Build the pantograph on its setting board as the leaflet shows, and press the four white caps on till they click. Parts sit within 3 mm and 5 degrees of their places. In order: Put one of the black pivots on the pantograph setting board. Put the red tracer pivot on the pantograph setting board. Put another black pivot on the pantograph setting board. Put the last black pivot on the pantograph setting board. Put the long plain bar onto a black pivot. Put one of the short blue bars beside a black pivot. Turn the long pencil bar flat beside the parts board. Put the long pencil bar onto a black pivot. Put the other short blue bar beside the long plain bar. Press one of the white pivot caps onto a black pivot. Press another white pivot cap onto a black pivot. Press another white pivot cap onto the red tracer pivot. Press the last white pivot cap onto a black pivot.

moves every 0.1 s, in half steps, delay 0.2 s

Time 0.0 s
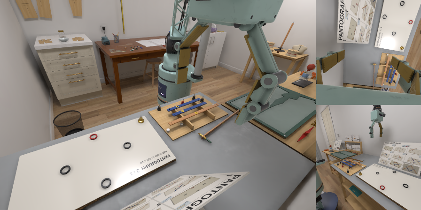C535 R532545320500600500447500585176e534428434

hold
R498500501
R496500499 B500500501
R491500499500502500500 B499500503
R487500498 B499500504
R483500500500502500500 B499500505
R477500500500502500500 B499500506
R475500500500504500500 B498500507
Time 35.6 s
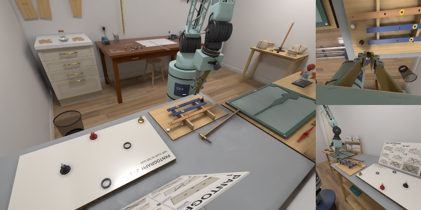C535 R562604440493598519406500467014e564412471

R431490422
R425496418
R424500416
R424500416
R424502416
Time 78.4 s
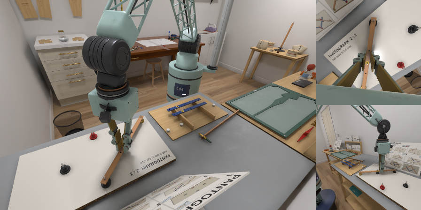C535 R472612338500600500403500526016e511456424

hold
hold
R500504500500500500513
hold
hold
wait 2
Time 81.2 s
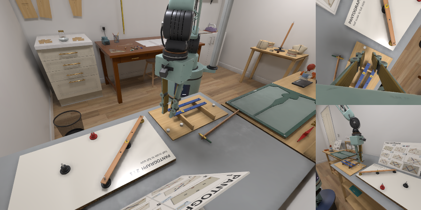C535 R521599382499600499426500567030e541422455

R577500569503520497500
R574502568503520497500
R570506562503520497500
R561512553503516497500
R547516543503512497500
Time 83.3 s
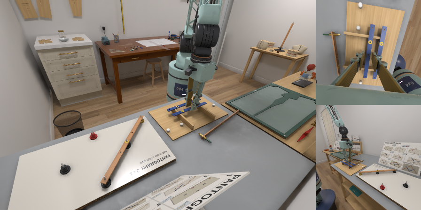C535 R550611407500600501447499585030e554420456

hold
hold
R500500500500500500470
hold
hold
hold
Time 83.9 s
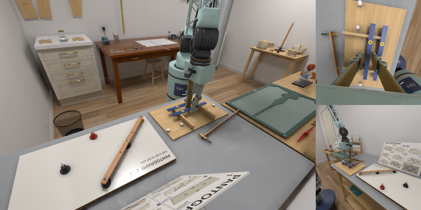C535 R550613407500600500447500585029e554421456

hold
hold
hold
hold
R500488500
R499474498
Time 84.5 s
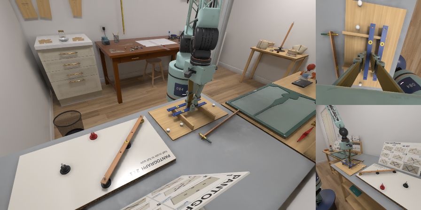C535 R550613407500600500447500585017e554421456

R490454495500498500500
R476446485500496500500
R452448470502492499500
R429464453502488499500
R413480443503484501500
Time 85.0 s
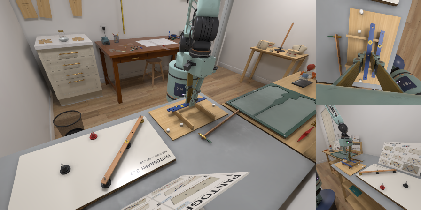C535 R545601404500600499444501583017e552416465

R406492442499484503500
R405498440497484503500
R405502440498484505500
R404502438498484505500
R403504438499484504500
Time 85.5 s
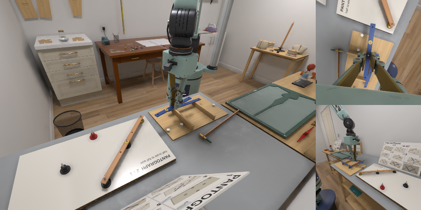C535 R520598388502600501433501574017e539421458

R403502440497484503500
R404502438497482503500
R405502440498482505500
R405504440498484505500
R405504440498484505500
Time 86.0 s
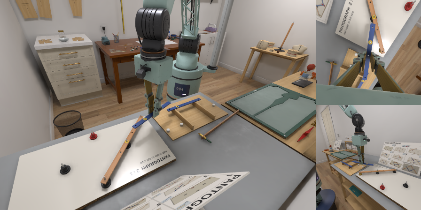C535 R495598372502600501422501562017e525430448

R403502440497484503500
R404502438497482503500
R405504440497482503500
R405504440497484503500
R403504440497484503500
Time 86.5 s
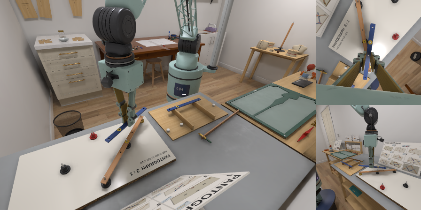C535 R470598356502600502413501549017e511442439

R404502438497484503500
R404504438498484505500
R407508439496484506500
R410510442495484504500
R421514449495486504500
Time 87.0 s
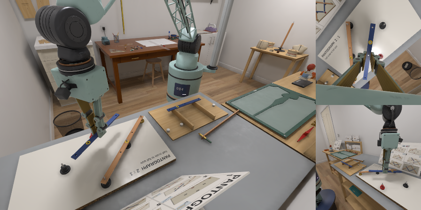C535 R445598341501600502407500536017e497459429

R435520459497488503500
R453526470497492503500
R470526481497494503500
R486522490
R496514495
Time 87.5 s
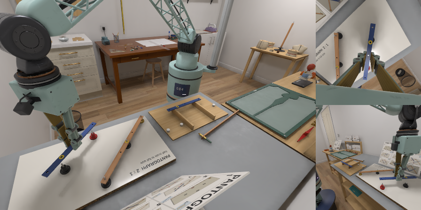C535 R429603331501600501404501527017e488474422

hold
R500500500
hold
R500502500
hold
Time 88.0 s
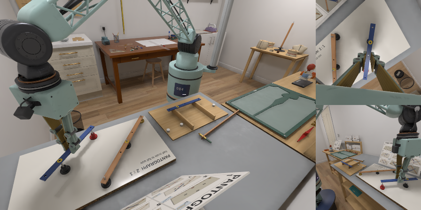C535 R429604331500600500403500526017e488474422

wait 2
R500508500
R498516501
R498522501
R500522500
R500524500
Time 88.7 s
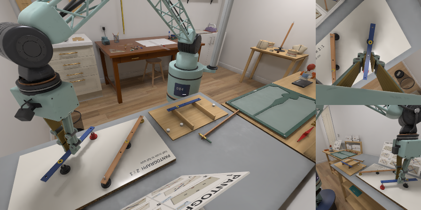C535 R428607331500600500403500526017e487475421

R500524500
R500518500
R500510500
R500504500
hold
